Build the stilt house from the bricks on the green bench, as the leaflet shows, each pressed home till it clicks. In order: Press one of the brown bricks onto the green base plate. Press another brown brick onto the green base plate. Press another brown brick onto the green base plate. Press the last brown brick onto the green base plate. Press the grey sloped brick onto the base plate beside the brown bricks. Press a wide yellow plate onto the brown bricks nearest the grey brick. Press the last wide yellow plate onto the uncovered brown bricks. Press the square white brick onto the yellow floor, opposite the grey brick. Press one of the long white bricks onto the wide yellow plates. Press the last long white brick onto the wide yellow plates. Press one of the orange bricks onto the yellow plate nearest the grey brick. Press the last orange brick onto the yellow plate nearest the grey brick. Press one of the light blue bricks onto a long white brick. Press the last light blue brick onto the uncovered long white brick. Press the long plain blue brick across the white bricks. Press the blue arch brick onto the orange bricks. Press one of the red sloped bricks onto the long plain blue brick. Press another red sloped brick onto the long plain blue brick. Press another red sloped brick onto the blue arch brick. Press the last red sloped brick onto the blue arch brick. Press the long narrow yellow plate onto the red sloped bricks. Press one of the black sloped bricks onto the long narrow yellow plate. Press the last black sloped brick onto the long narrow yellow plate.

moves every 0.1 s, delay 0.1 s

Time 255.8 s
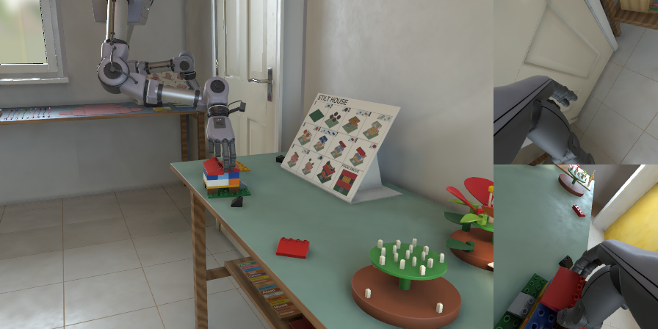C515 R485583562500600506519506402057t516511625i524583625m505583626r488543556l472540551e399522591 L431570775451585521413452488096t515512623i526395624m505394625r484394622l461399604e355521750

hold
hold
R501500500499498500500
R502500499499497500500
R500501500t502541489
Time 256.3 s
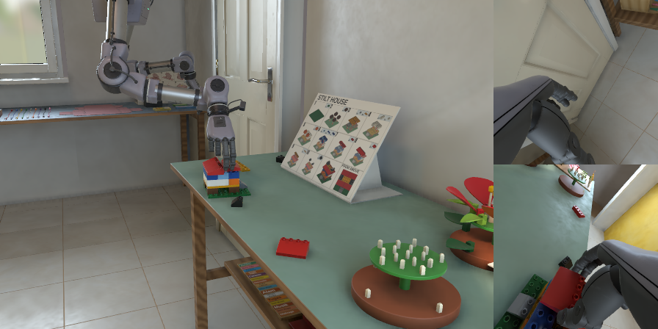C515 R485583561500600505520505402057t516511625i524583625m505583626r488543556l472540551e399522591 L431570775451585521413452488096t515512623i526395624m505394625r484394622l461399604e355521750

R498502500500499500500
R497503500
hold
R499502500
